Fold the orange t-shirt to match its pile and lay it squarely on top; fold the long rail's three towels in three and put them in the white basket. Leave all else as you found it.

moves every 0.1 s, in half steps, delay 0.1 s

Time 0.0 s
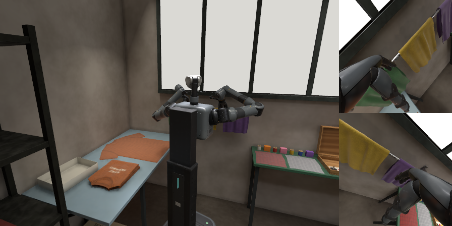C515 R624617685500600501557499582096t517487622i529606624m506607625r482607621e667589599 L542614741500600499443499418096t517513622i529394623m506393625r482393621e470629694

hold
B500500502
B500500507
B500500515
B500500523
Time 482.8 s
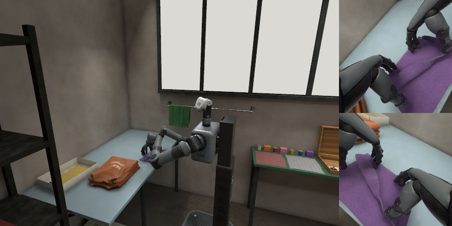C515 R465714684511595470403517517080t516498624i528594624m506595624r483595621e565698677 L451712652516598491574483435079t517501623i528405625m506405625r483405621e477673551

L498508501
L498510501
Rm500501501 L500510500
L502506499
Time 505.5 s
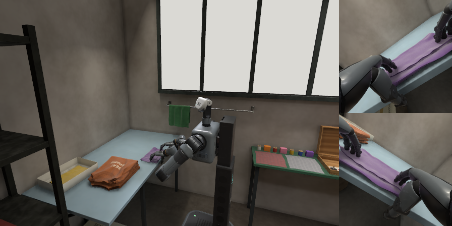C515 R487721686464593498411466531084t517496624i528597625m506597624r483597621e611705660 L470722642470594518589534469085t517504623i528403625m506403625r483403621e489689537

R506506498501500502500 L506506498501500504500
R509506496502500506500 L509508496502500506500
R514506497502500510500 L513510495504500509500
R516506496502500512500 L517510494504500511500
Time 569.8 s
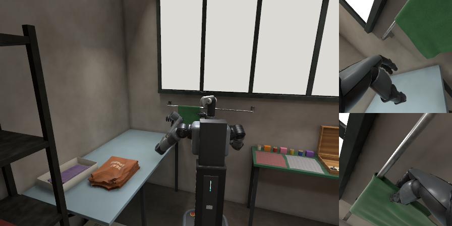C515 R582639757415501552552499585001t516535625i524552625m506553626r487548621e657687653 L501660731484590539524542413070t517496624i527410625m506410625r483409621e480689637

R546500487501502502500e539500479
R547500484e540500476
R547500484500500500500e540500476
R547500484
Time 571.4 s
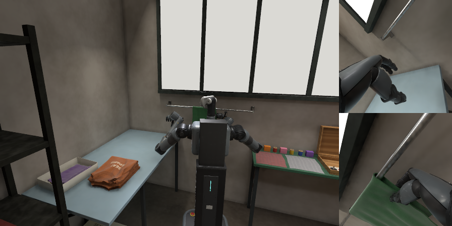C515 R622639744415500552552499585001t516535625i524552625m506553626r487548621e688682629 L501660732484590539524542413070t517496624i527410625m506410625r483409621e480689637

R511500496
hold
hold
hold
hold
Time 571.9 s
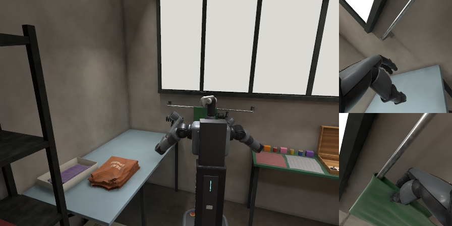C515 R624639743415500552552500585001t516535625i524552625m506553626r487548621e690681627 L501660732484590539524542413070t517496624i527410625m506410625r483409621e480689637

hold
hold
hold
hold
hold
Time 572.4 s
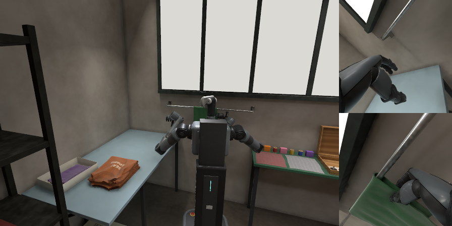C515 R624639743415500552552500585001t516535625i524552625m506553626r487548621e690681627 L501660732484590539524542413070t517496624i527410625m506410625r483409621e480689637

hold
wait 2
Rt502523492i499489496m500493496r500501500 Lt500502500i500499500m500499500r500499500
Rt502514495i500498499m500499497r499506500
Rt501500498i501508500m500508499r499514501 Lt500501500
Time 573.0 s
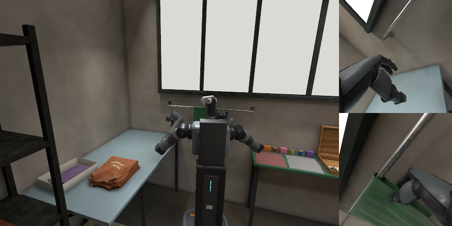C515 R624639743415500552552500585001t516535625i524552625m506553626r487548621e690681627 L501660732484590539524542413070t517497624i528410625m506409625r483409621e480689637

Rt501494498i501511500m500512499r499515500
Rt501492499i501510498
Ri501511498r499506499
Rt500497500i501505500
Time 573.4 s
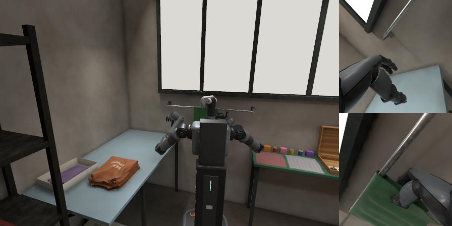C515 R624639743415500552552500585014t517531623i525560625m506564625r486562621e690681627 L501660732484590539524542413072t517498624i528409625m506409624r483409621e480689637

hold
Rt500496500i500503501m500503500r500505500 Lt500501500i500498500m500499500r500499500
Rt500491500i501508500m500509500r499510500
Rt500490500i501509500
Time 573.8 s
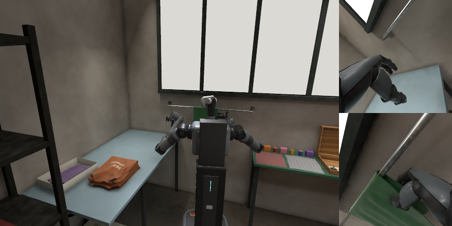C515 R624639743415500552552500585022t517528623i525566625m506566625r486566621e690681627 L501660732484590539524542413072t517498624i528409625m506409624r483408621e480689637

hold
hold
hold
Rt500497500i500503500m500503500r500503500 Lt500502500i500499500m500498500r500498500
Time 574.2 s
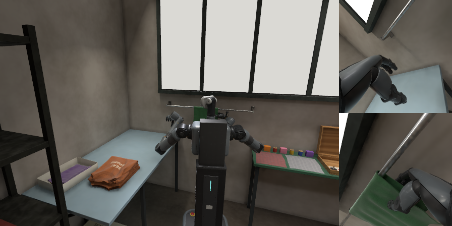C515 R624639743415500552552500585040t517519623i526575625m506575625r485575621e690681627 L501660732484590539524542413074t517498624i528408625m506408624r483408621e480689637

Rt500492500i501508500m500509500r499509500
Rt500491500i501509500m500510500r499510500 Lr500499500
hold
Rt500496500
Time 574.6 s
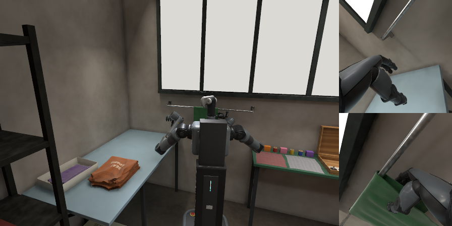C515 R624639743415500552552500585053t517512624i527582625m506582625r484582621e690681627 L501660732484590539524542413077t516500624i528407625m506406624r483406621e480689637

hold
hold
hold
Rt500496500i500504500m500504500r500504500 Lt500501500i500498500m500499500r500499500
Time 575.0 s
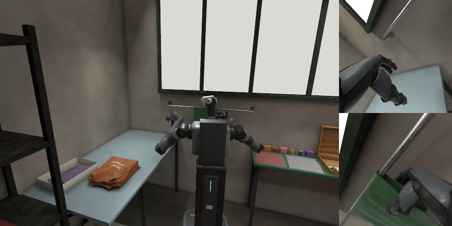C515 R624639743415500552552500585060t517509624i527584625m506585625r484585621e690681627 L501660732484590539524542413077t516501624i528407625m506406624r483406621e480689637

Rt500491500i501510500m500509500r499509500
Rt500491500m500509500r499509500
Rt500493500
hold
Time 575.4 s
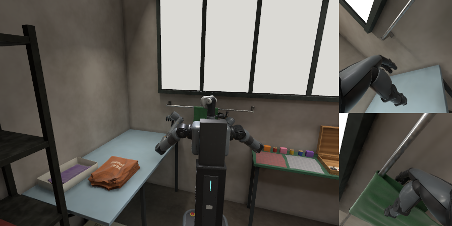C515 R624639743415500552552500585076t517501624i528593625m506593625r483594621e690681627 L501660732484590539524542413080t516501624i528405625m506405624r483406621e480689637

Ri500501500
R506500498 L504498499502500499500
R519500493 L515496499504504500500
R534500487 L529496497509506501500
R549500481 L541492495515510499500
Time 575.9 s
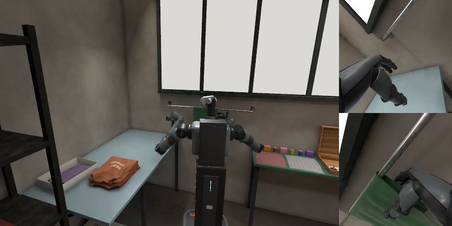C515 R625639742415500552552500585080t517498624i528595625m506594625r483595621e692680626 L503660732484590541523544413080t516502624i528405625m506405624r483405621e480690637

R553502477499500503500 L554488494517512500500
R553502476 L564488493521514498500
R544502475501502497500 L566490494523516498500
R523500470506504487500 L561490496521514498500
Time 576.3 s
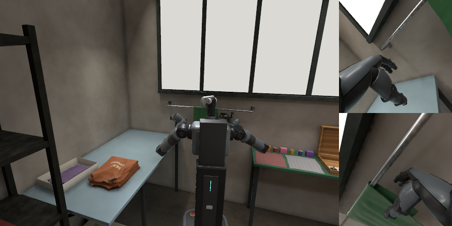C515 R637639738415500552552501585080t517498624i528595625m506594625r483595621e698676616 L514657731489584554516555418080t516502624i528405625m506405624r483405621e482693634

R505500462510508477500e507500463 L554490496519514499500
R493500447513510473500 L550492496519514499500
R487502439513510473500 L549492494517512500500e506508487
R484502436513510472500 L554492494517512500500e508506493
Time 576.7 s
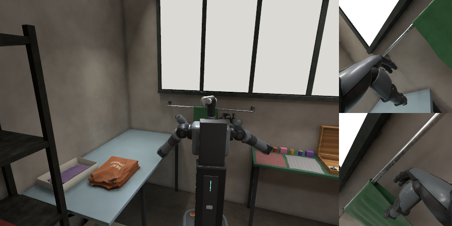C515 R639640729418508557556487582080t517498624i528595625m506594625r483595621e699676607 L527655730495575566508567426080t516502624i528405625m506405624r483405621e485696632

R483504444513510472500 L552492497516512498500e509510495
R486504463513510472500 L546494497515512499500
R488502481513510473500 L538494498513510499500
R486502486513510473500 L536494499513510499500
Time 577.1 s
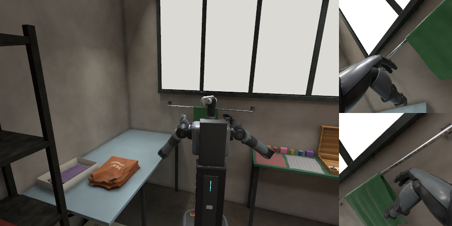C515 R636641717427519565558467575080t517498624i528595625m506594625r483595621e697680598 L539653729502566575502575434080t516502624i528405625m506405624r483405621e487697631

R485502489512510474500 L536494499513508499500
R483500489513510472500 L540494498513508499500
R481502490513510472500e498504505 L544492496513510499500
R479502491513510472500 L546492497512510498500
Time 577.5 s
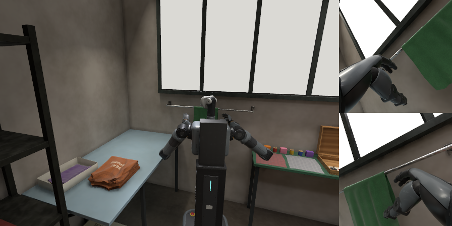C515 R633642715438527573555448565080t517498624i528595625m506594625r483595621e694683598 L547651729507558581498581442080t516502624i528405625m506405624r483405621e490699631

R477502491513510472500 L546492497510508498500
R478502493512510474500 L546492497511508500500
R478502493512510474500 L546492497513508499500e513504512
R476504494513510472500 L544492498513508499500e512504510
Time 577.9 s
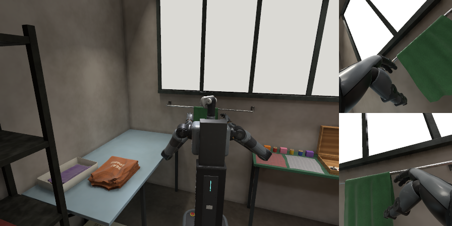C515 R629642713451531581547431555080t517498624i528595625m506594625r483595621e693684600 L558649729512551585495586449080t516502624i528405625m506405624r483405621e494701633

R474504495513508472500 L542492499511510500500
R477506496513510472500 L540494498511510500500
R480506497513510473500 L535494497513508499500
R480506497512510474500e501498519 L532496499513508499500
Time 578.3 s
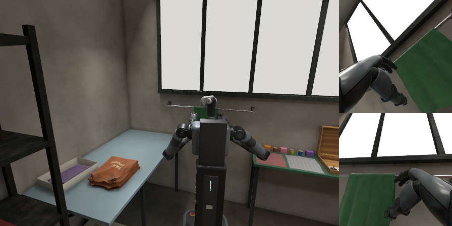C515 R624644712467532589532416543080t517498624i528595625m506594625r483595621e692687604 L568647728519542589492591459080t516502624i528405625m506405624r483405621e499702635

R480506497511510472500 L525496499512508498500
R483506500513510472500 L519498499510508498500
R485510501514508475500 L513500499515508499500
R485518501517506478500 L504506499519506495500
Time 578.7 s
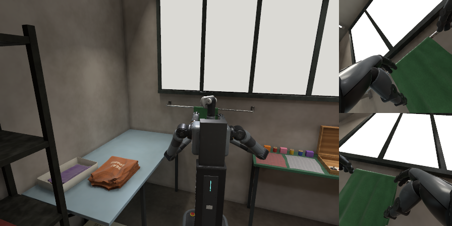C515 R621645712479529593519408533080t517498624i528595625m506594625r483595621e692686608 L574646728523535591491594467080t516502624i528405625m506405624r483405621e501703634

R488528502521504483500e496506495 L496518500523504493500e519518450
R490540502522502490500e499502492 L494536502523502493500e498508456
R491550504522500491500 L495552504521502494500e458486484
R489558504524498491500 L492564507521502492500e418460521
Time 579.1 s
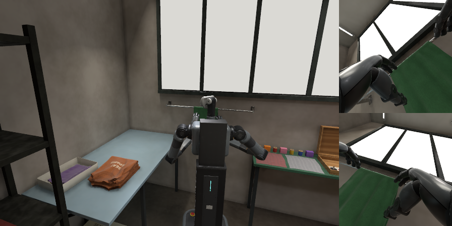C515 R619650713487517598507402518080t517498624i528595625m506594625r483595621e691687607 L574649728527518595494598483080t516501624i528405625m506405624r483405621e503706625

R489568504524498491500 L488570507524502491500e418452538
R491574504526500490500 L485576506529500491500e449462535
R493572503528500489500 L485576506531500490500e479480529
R493566505528498489500 L488570507530502489500
